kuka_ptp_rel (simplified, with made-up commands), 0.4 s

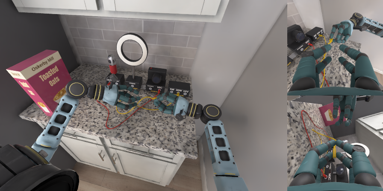R joints 32 -8 -20 71 85 -70 -60, 514 148 150, -1 100 -6, 25 6 97, 0, tips 19 -5 131, 19 8 131, -19 9 131, -19 -13 131. L joints -8 34 24 128 88 -74 52, 450 233 186, 56 -72 -40, -79 -61 0, 18, tips 18 17 131, 19 -17 131, -19 -17 131, -19 17 131. Torso joints 763. Base. Camera 128 38 553, 66 31 -68, 43 -90 0

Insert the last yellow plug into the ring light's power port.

R: PTP_REL {A1 -1.05, A2 -0.12, A3 0.43, A4 -1.05, A5 2.92, A6 -2.88, A7 -11.90}
L: PTP_REL {A1 5.31, A2 0.04, A3 -8.52, A4 -2.02, A5 -5.21, A6 3.36, A7 2.71}
L: GRIP(18.0)
